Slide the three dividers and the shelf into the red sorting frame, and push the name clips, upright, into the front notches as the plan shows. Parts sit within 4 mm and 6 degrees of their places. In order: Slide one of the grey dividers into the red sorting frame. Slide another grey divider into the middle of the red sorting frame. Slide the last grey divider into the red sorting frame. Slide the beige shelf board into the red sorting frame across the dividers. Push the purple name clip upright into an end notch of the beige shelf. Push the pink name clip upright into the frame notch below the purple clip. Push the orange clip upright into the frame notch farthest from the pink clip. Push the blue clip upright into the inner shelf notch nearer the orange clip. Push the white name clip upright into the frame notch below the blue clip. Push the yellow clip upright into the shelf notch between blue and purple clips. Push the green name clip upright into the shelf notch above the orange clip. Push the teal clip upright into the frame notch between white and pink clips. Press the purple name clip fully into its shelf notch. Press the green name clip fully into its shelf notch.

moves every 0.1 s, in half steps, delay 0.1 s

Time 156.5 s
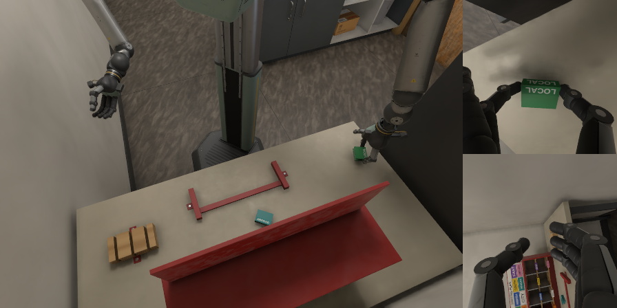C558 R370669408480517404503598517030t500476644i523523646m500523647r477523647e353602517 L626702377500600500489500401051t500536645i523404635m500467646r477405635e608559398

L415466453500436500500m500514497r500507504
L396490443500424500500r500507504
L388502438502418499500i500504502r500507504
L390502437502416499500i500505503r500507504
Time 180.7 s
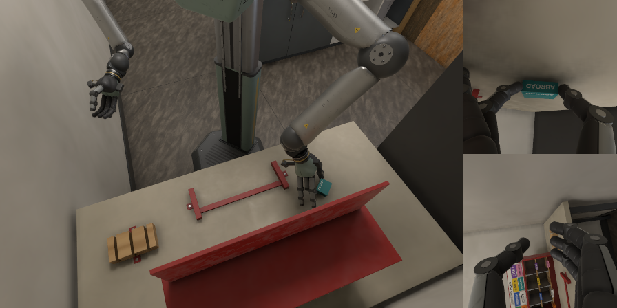C558 R370669408480517404503598517030t500476644i523523646m500523647r477523647e353602517 L575706346552580470550500587051t500536645i523404634m500467646r477403634e583588371

L458440478501510502500t500491499i500507504r500507505
L429452462501518502500i500507504r500507505
L406476449503524501500i500507504m500514497
L390494442503526501500i500507504r500505503
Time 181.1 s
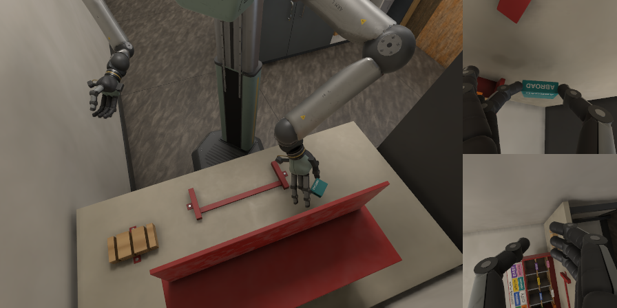C558 R370669409480517404503598517030t500476644i523523646m500523647r477523647e354602517 L564695340548581466558500581051t500536645i523412640m500467647r477410639e584584370

L390498442501528502500i500507504
L388498441499528503500i500507504e437514464
L390496442499528503500i500506503r500503502e431510465
L390496442498530501500
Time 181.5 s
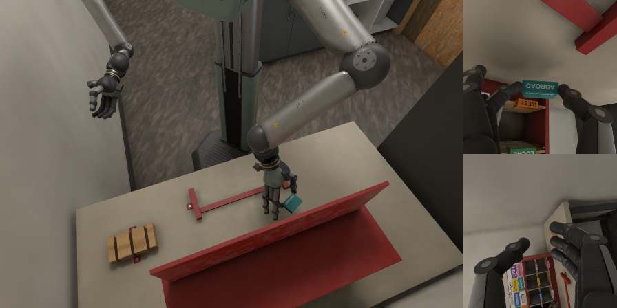C558 R369669408480517404503598517030t500476644i523523646m500523647r477523647e353602517 L539695327539582458573500568051t500536645i523419644m500467647r477414642e571588362

L390496442498530501500
L391498444497528499500r500500499
L391498444497528499500e426506477
L390498442497528499500r500500499e425504480
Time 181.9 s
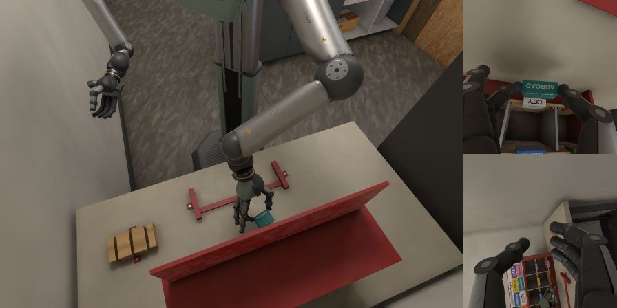C558 R369669409480517404503598517030t500476644i523523646m500523647r477523647e354602517 L515695314529581450586500551051t500536645i523422645m500467647r477417643e556591357

L398496440495526498500r500504502e430502484
L431498445495520498500r500506503e447502491
L472500449498512501500e474496494
L499500462
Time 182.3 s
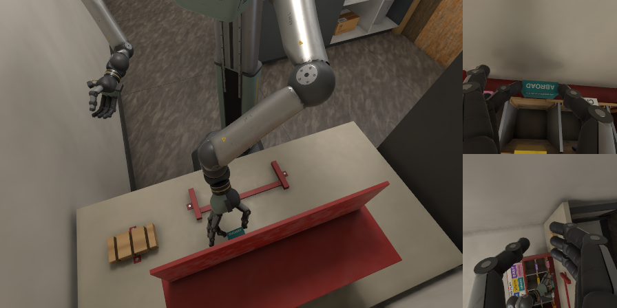C558 R369669409480517404503598517030t500476644i523523646m500523647r477523647e354602517 L496695301522580444594499535051t500536645i523422645m500467647r477420644e541591353

L508498482
hold
hold
hold
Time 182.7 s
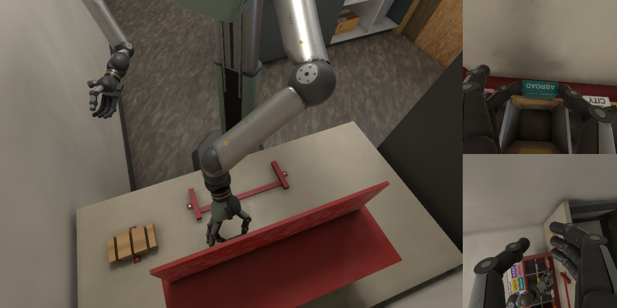C558 R370669409480517404503598517030t500476644i523523646m500523647r477523647e353602517 L497695297520580444594500534051t500536645i523422645m500467647r477422645e541590353

hold
hold
L504500503
hold
L504500503
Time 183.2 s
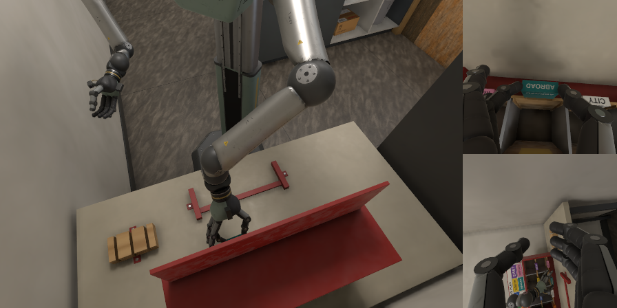C558 R369669409480517404503598517030t500476644i523523646m500523647r477523647e353602517 L497695297520580444594500535051t500536645i523422645m500467647r477422645e541591353

hold
hold
L505496493494510497500
L511494483490518494500
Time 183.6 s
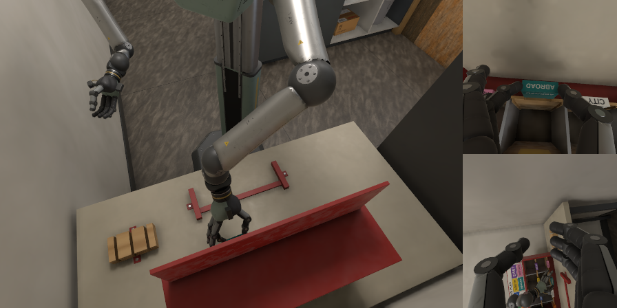C558 R369669409480517404503598517030t500476644i523523646m500523647r477523647e353602517 L497695297520580443594500534051t500536645i523422645m500467647r477422645e541591353

L515496469494512497500
L516498459
L517498461
L513498470
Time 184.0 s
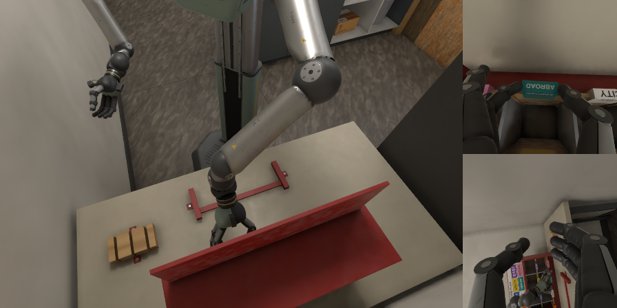C558 R370669409480517404503598517030t500476644i523523646m500523647r477523647e353602517 L500695289518577439596499527051t500536645i523422645m500467647r477422645e543589353

L511498487
L508498498
L507498496500494500500
L505498493500486500500
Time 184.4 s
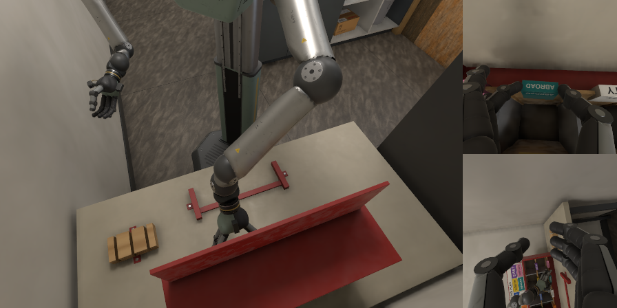C558 R369669409480517404503598517030t500476644i523523646m500523647r477523647e353602517 L502695286519577439596499528051t500535645i523422645m500467647r477422645e543589353

L503500496500488500500
hold
hold
hold
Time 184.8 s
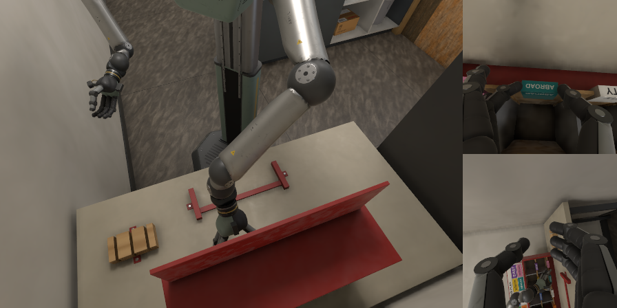C558 R369669409480517404503598517030t500476644i523523646m500523647r477523647e353602517 L502695285522577440594499533051t500535645i523422645m500466646r477422645e541590353

L504500500t500496499m500507499
Lt500501500m500501500
Lm500499500
Lt500501500
Lt500501500
L502500499t500502500m500499500
Lt500506500i500498499m500496500r500498499
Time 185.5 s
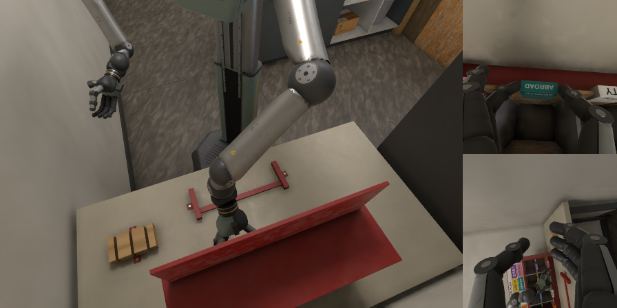C558 R369669409480517404503598517030t500476644i523523646m500523647r477523647e353602517 L502695285522577440594499533054t500536645i523422645m500464647r477422645e541590353

Lt500511500i500487493m500491500r500487493
Lt500514500i500484491m500491500r500484491
L502498504t500514500i500482488m500494500r500482488
L494498522t500511500i500487491m500498500r500487491
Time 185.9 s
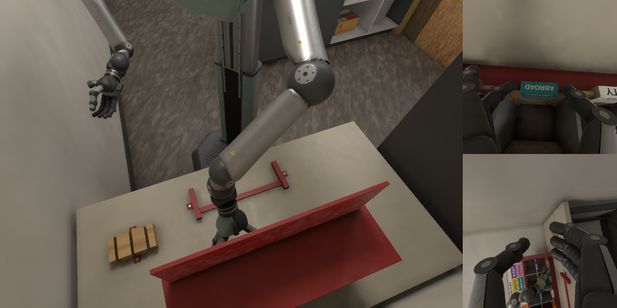C558 R369669409480517404503598517030t500476644i523523646m500523647r477523647e353602517 L502695285522577440594499533071t500545645i523410639m500456647r477409638e541590353

L482496542t500504500i500491493r500491493e495498498
L458482544500504500500t500497500i500495496r500495496
L434466534503510501500t500495500i500498498
L418454509503512501500i500497497
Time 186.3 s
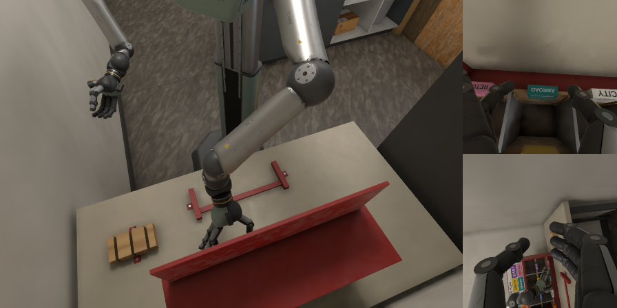C558 R370669409480517404503598517030t500476644i523523646m500523647r477523647e353602517 L495693292520577440595499531078t500550645i523400631m500455647r477399630e540590353

L415448483505514502500r500499499
L415444469505516502500
L414442468504516503500e443474492
L416444471503516501500e440472494
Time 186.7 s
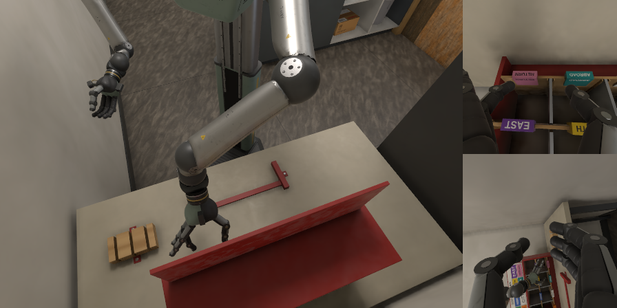C558 R369669409480517404503598517030t500476644i523523646m500523647r477523647e353602517 L476682289513580441598499520075t500547645i523400631m500455647r477398629e531586351

L418444472503516501500e439474497
L436456478503512501500
L457468485501508502500
L477482492
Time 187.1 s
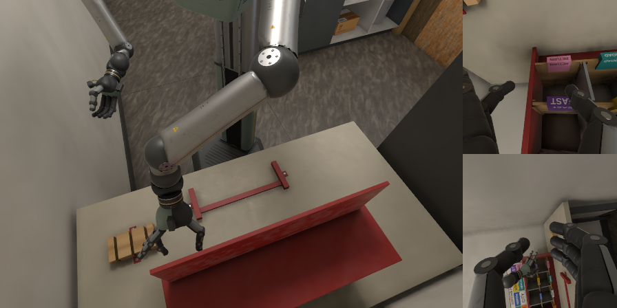C558 R369669409480517404503598517030t500476644i523523646m500523647r477523647e354602517 L459671283506581441600499510075t500547645i523400631m500455647r477397629e518580350

hold
hold
hold
hold
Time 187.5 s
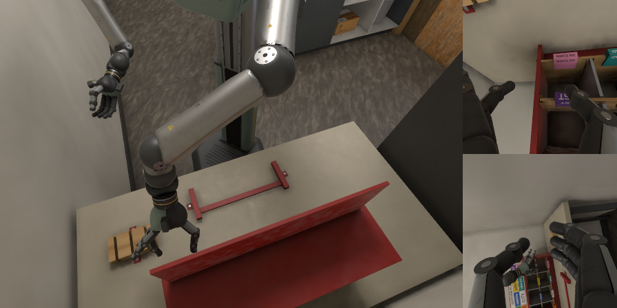C558 R369669409480517404503598517030t500476644i523523646m500523647r477523647e354602517 L458670283506581441600500509075t500547645i523400631m500455647r477397629e518580350

hold
L510498492
L517498481
L518498479
L511500483
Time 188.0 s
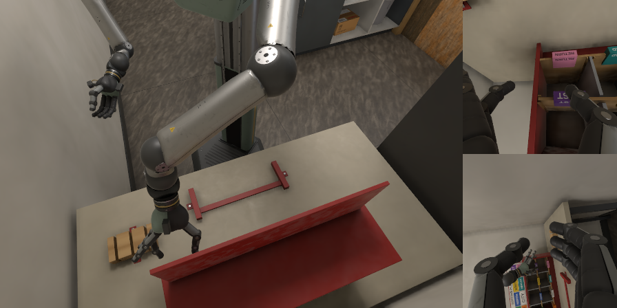C558 R369669409480517404503598517030t500476644i523523646m500523647r477523647e354602517 L460670280506581441600500509075t500547645i523400631m500455647r477397629e518580350

L507498484
L507498487500502500500
L505498493
hold
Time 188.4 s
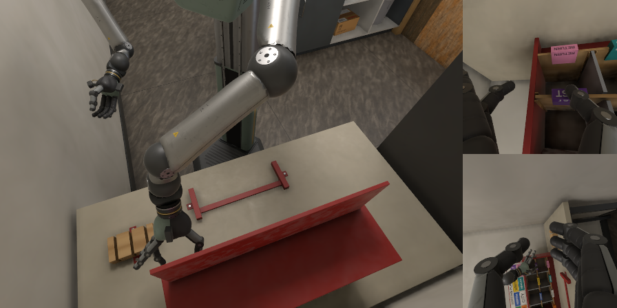C558 R369669409480517404503598517030t500476644i523523646m500523647r477523647e354602517 L461670277505581441600500509074t500547645i523400631m500455647r477397629e518580350

hold
hold
L496498518
L490496544
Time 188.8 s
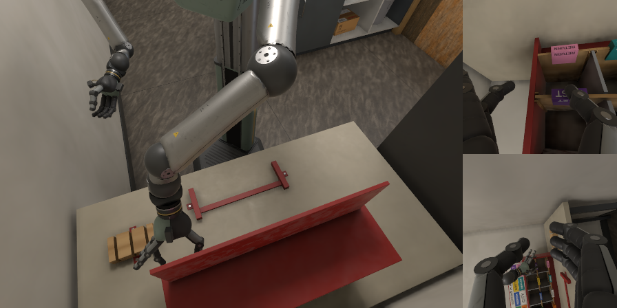C558 R369669409480517404503598517030t500476644i523523646m500523647r477523647e354602517 L461670277505581442600500509074t500547645i523400631m500455647r477397629e518580350

L494494576501500502500
L511488594503498501500e532494496
L547480593503498501500e553486496
L582474578504496500500
